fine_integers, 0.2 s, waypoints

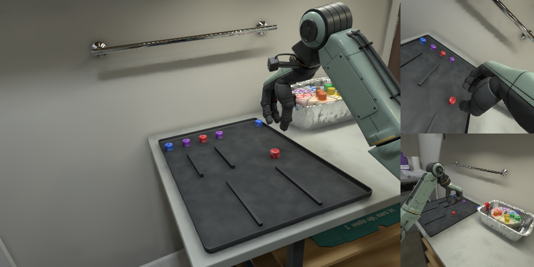R 512 246 116, 0 0 -100, 96 26 0, 33, tips 19 30 148, 31 82 150, 8 82 150, -13 48 80. Camera -122 405 386, 91 7 -41, 3 -99 -10
51235,24619,11625,-19063,-24943,-31,3294,1885,3024,14846,3117,8227,15012,803,8228,14977,-1337,4816,7982

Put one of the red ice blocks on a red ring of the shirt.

51274,24549,9625,-19057,-24941,-32,3307,1895,3002,14848,3115,8234,15010,801,8235,14974,-1336,4816,7993
